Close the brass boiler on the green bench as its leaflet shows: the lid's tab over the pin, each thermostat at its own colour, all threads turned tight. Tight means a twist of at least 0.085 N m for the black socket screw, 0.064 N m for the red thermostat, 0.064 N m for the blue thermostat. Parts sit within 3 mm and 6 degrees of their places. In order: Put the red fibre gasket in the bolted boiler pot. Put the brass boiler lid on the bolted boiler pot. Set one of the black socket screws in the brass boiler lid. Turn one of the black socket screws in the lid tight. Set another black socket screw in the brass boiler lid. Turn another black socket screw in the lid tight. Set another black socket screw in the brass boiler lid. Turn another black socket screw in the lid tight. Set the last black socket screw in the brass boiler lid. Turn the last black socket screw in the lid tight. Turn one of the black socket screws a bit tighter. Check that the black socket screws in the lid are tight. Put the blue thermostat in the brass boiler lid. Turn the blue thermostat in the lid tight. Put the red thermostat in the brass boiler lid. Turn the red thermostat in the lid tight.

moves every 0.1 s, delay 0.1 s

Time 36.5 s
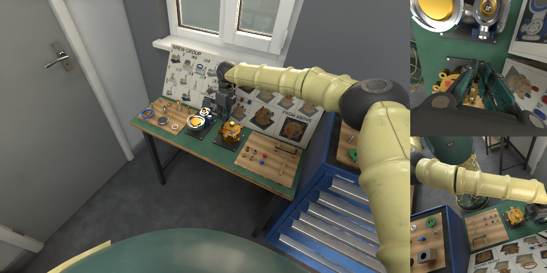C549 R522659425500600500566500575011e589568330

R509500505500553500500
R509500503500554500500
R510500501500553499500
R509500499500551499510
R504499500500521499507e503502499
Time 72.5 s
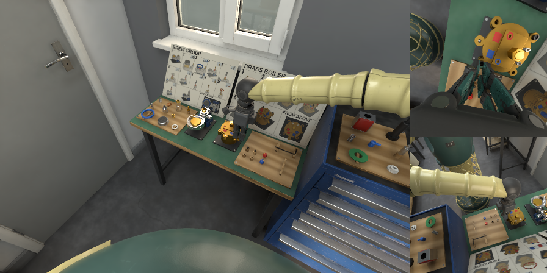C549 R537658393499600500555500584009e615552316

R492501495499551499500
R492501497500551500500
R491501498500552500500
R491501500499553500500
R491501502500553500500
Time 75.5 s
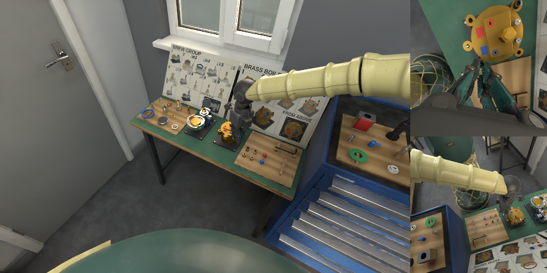C549 R535659391500600500593500537008e608541317

R491501501500552500500
R491501503500554500500e476483505
R491501504500554500500e473481505
R492501506500554499500
R495501505500537499510
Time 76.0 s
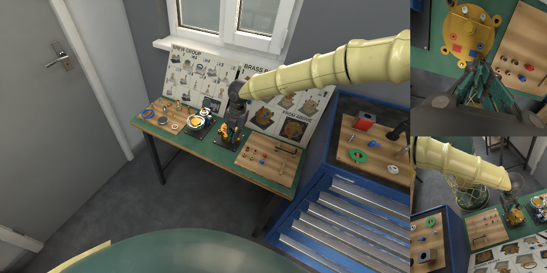C549 R530659392500600500582500443008e597532320

R501500500501495500507
R506499495501461501500
R509500494500447501500
R509499496500445500500
R508500498500446500500
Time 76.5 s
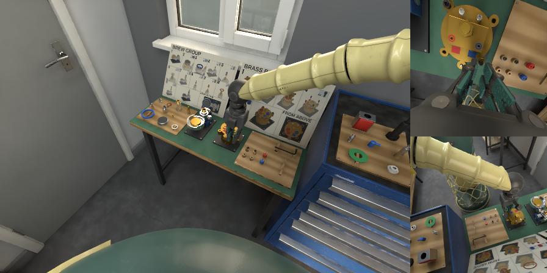C549 R530658391500600500590500457015e599534319

R508500500500448500500
R509501502500449500500
R509500503500450500500
R507500505500450500500e511514498
R506500506500451500500e508513499
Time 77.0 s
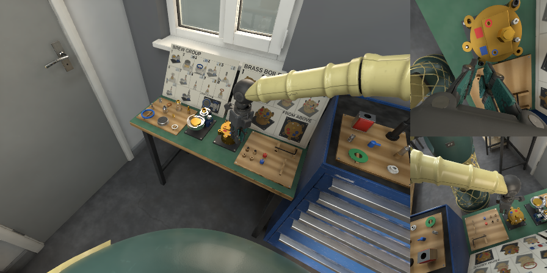C549 R535659392500600500586500551015e610543317

R504501505500466500485
R500501500500504500500
R495501495500536500500
R493500495500549500500
R492500496500551500500
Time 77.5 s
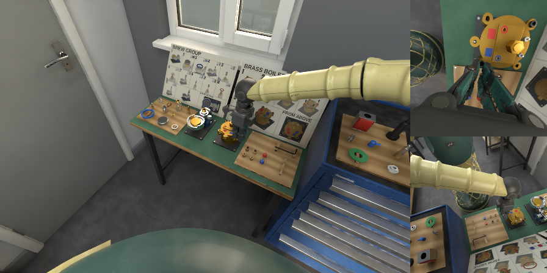C549 R536659392500600500572500569009e611545317

R491500497500551500500
R491500499500552500500
R490500501500553500500e479482504
R491500503500552500500e476482505
R491500504500553500500
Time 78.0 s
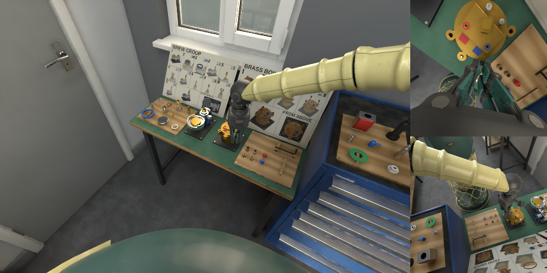C549 R532659391500600500598500480008e602537319

R492500506501554500500
R495500505501540500510
R500499500500500500507
R505499496500463500500
R508499495501448500500
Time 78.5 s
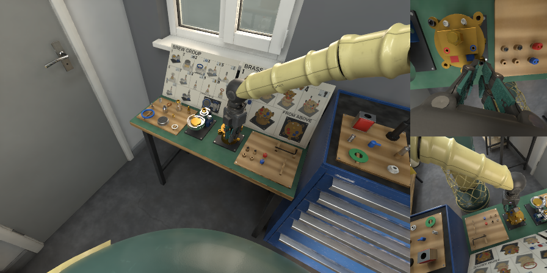C549 R529659392500600499566500425017e595531320

R509500496500445500500
R509500498500446500500e521516496
R509500500500448500500e518514496
R509499501500449500500e517515496
R508500503500450500500e515516497
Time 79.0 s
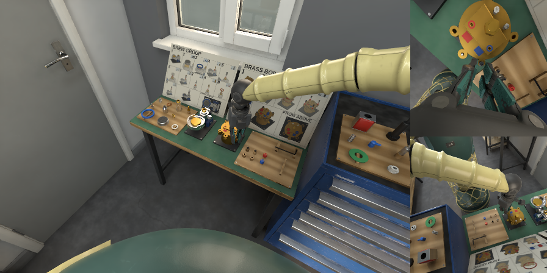C549 R533658391500600500599500514016e606539318

R507501505500451500500e513516498
R506501506499451500500e510516499
R504501505499463500485e507512499
R500501500500500500500
R495500495500534500500
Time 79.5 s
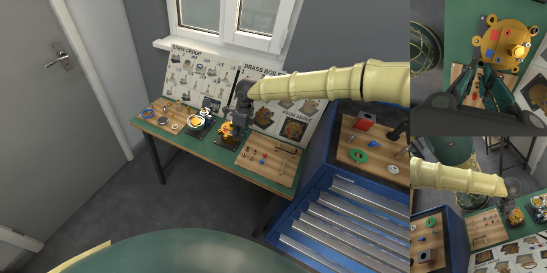C549 R537659393500600500553500585015e612548317

R493500494500548500500
R492500495500550500500
R491500497500551500500
R491500498500551500500
R491500500500551500500e479481504
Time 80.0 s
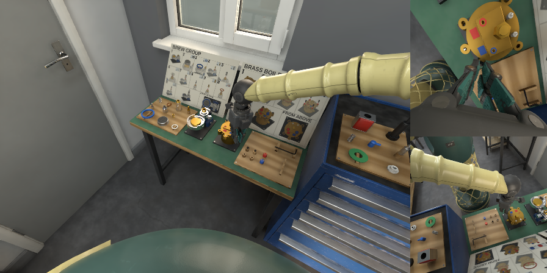C549 R534659391500600500598500520009e607541318

R491500502500551499500e477481504
R491500504500552499500e476484505
R492500506500553500500e476485504
R494500506501548500500
R497500504501529500500
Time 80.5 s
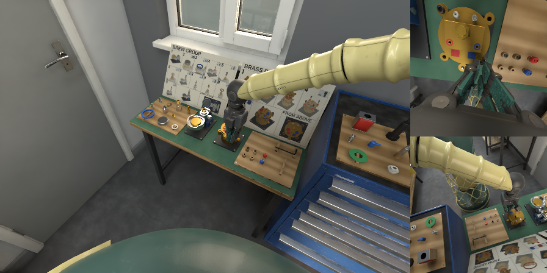C549 R529659392500600499571500430009e595532320

hold
R500500500500501500500
hold
hold
R503499497500477500510
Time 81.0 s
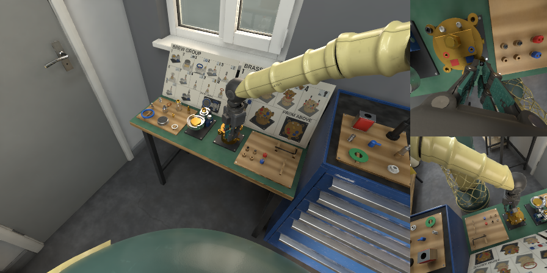C549 R528659393500600500551500414009e592530321

R505499494500455500506
R507498494500447500500
R508499496500448500500
R509500498500448500500
R509500499500448500500
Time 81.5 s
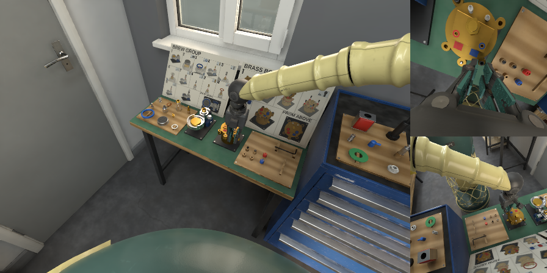C549 R531658391500600500595500470015e602536319

R509501501500449501500
R508500503499450500500e514514497
R508500504500451500500e510513499
R506500505500451500500
R505501506500455500485
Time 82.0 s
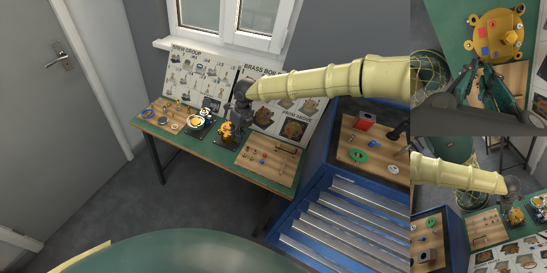C549 R536658392500600500580500560015e611544317

R502501502500488500500
R496501496500526500500
R494501494500546499500
R492501495500550500500
R492501496500551500500
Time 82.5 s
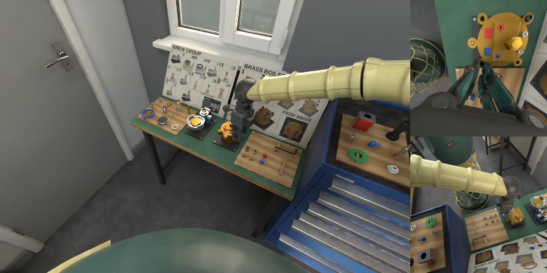C549 R536659392500600500580500560009e611545317

R491501498500551500500
R491501500500551500500e480482504
R491501502500552500500
R491501503500552500500
R492501505500552500500
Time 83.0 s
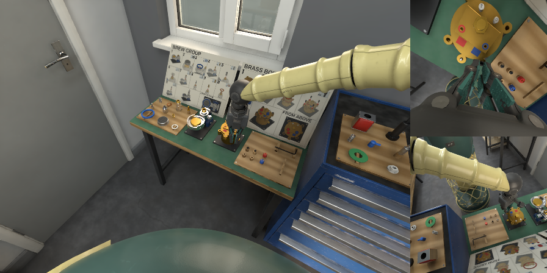C549 R531659391500600500595500468009e601536319

R493501506500550500510
R498500502500518500506
R503500497500475500500
R508499495500452500500
R509499495500448501500
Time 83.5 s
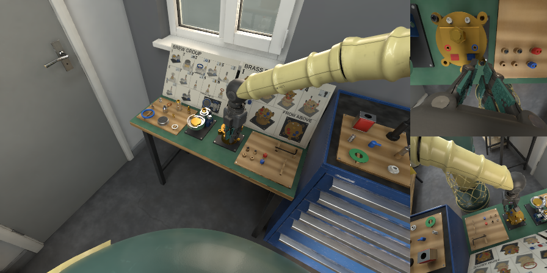C549 R529659392500600500574500432015e597533320

R508499497500448501500e521513495
R508500499500448500500e517513496
R508500501500449500500
R509501502500450500500
R508500504500450500500
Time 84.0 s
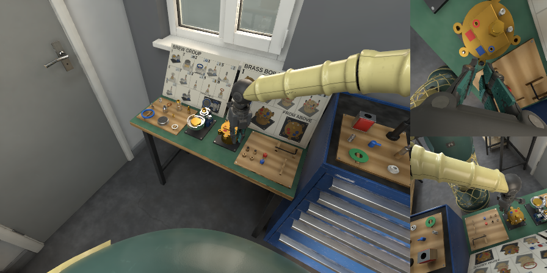C549 R534658391500600500597500523015e608541318

R506500505500451500500
R505501506500452500485
R503501503500480500500
R498501497500520500500
R495501494500543499500
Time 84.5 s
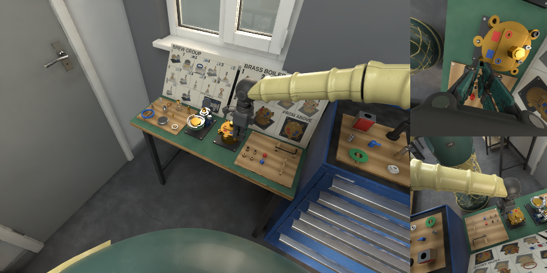C549 R537659393500600500554500584009e613548317

R493501494500550499500
R492501496500551500500
R491501497500551500500e483483504
R491501499500552500500e480481504
R491501501500552500500
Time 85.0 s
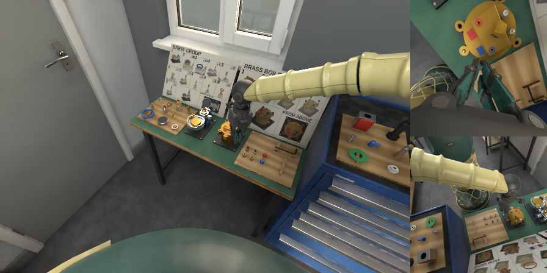C549 R533659391500600500599500511009e607541318

R491501503500552500500
R492501504500553500500
R493501506500552500510
R497500503500525500506
R502500497500482500500
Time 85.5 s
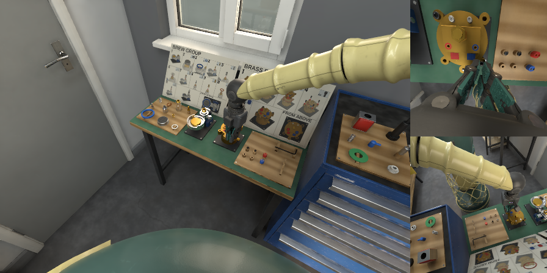C549 R529659393500600500564500423011e595532320

R507499495500455501500
R508499495500448501500e522513495
R508499497500448500500
R508500498500449500500
R509500501500448500500
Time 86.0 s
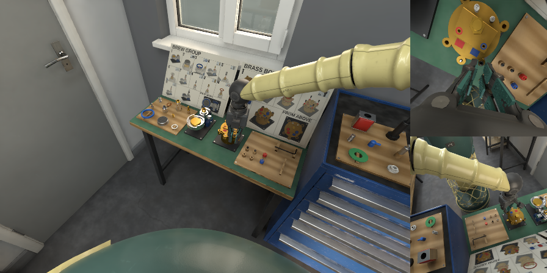C549 R532658391500600500598500481015e603537319

R510500502500449500500
R508500503500450500500
R506501505500451500500
R506501507500451500500
R503501504500473500485
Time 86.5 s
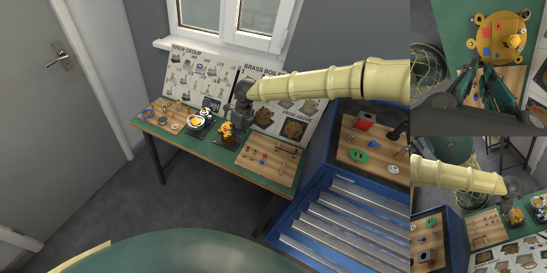C549 R536659392500600500572500569015e612546317

R498501498500512500500
R494500495500540500500
R493500495500549500500
R492500496500550500500e486483503
R491500497500551500500e483482504
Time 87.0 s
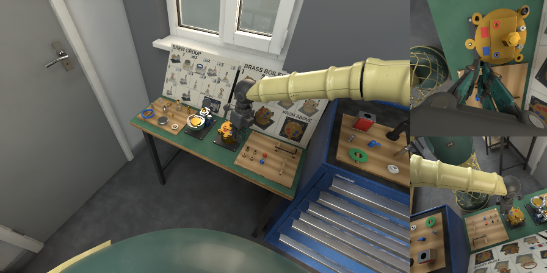C549 R535659392500600500586500551008e611545317

R491501499500551500500e482483504
R490501501500552500500
R491501503500552500500
R492501505500552500500
R493501506500553500500
